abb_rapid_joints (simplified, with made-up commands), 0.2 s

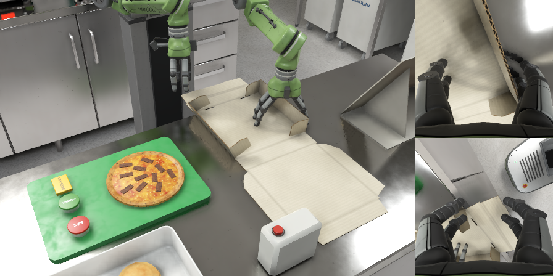R joints -22 -55 65 93 133 118 13, 342 -127 69, 18 -7 -98, -83 52 -19, 69, tips 19 -42 146, 18 43 147, -18 43 147, -18 -43 147. L joints -14 29 16 46 35 -111 -69, 601 75 16, 1 1 -100, 48 88 1, 126, tips 18 74 146, 18 -74 147, -18 -74 147, -18 74 147. Torso joints 828. Base. Camera 1381 -633 780, -67 39 -63, 50 87 0
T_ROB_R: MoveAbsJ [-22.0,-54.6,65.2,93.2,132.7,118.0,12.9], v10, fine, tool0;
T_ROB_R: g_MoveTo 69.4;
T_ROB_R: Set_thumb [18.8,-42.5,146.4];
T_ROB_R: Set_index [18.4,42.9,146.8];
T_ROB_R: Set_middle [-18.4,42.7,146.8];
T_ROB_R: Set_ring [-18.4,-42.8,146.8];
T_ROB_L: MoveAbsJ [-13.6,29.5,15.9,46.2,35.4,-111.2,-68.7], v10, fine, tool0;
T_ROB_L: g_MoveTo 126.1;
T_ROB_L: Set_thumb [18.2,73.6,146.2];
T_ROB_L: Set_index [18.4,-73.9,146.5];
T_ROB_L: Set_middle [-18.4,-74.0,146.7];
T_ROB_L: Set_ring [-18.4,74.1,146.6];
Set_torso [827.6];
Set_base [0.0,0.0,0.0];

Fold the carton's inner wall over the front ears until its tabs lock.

T_ROB_R: MoveAbsJ [-24.6,-55.5,58.5,99.5,133.4,111.2,11.0], v150, fine, tool0;
T_ROB_R: g_MoveTo 70.0;
T_ROB_R: Set_thumb [18.8,-42.6,146.4];
T_ROB_R: Set_index [18.4,43.4,146.7];
T_ROB_R: Set_middle [-18.4,42.6,146.7];
T_ROB_R: Set_ring [-18.4,-42.5,146.7];
T_ROB_L: MoveAbsJ [-14.2,28.6,17.8,44.3,33.3,-109.8,-68.6], v40, fine, tool0;
T_ROB_L: g_MoveTo 116.9;
T_ROB_L: Set_index [18.4,-68.8,148.5];
T_ROB_L: Set_middle [-18.4,-69.8,148.4];
T_ROB_L: Set_ring [-18.4,72.2,147.3];
Set_torso [826.0];
Set_base [-0.1,0.0,0.0];
